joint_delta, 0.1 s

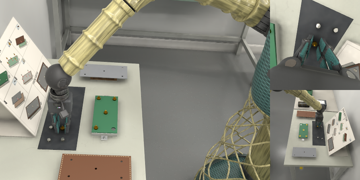R joints 116 7 5 69 -11 -47 -63, 928 -265 25, 0 -1 -100, 92 -40 0, 23. Torso joints 636. Base. Camera 1141 586 918, -40 -66 -63, -89 45 9

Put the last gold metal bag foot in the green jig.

R500500500501500501500477
